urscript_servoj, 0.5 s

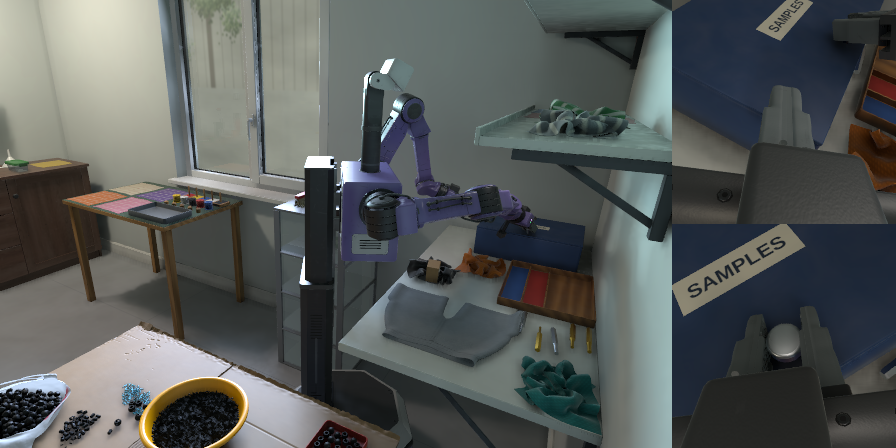R joints 99 -6 65 58 54 32 -127, 687 177 139, 69 47 -54, 56 -83 0, 25. L joints 159 -3 -21 142 164 -70 -141, 504 302 189, 92 -16 -34, -17 -98 0, 0. Torso joints 690. Base. Camera -72 -1282 651, 1 94 -33, 100 -1 2
servoj([1.7314, -0.1115, 1.1281, 1.0181, 0.9456, 0.5554, -2.2153]) # right
rq_move(186) # right
servoj([2.7664, -0.0509, -0.3619, 2.4868, 2.8592, -1.2245, -2.4557]) # left
rq_move(255) # left
set_torso([0.690])
set_base([0.000, 0.000, 0.0000])

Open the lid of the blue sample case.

servoj([1.7988, -0.1511, 1.1325, 0.9733, 1.0884, 0.6297, -2.3935]) # right
rq_move(255) # right
servoj([2.7692, -0.0525, -0.3609, 2.4899, 2.8608, -1.2248, -2.4565]) # left
rq_move(254) # left
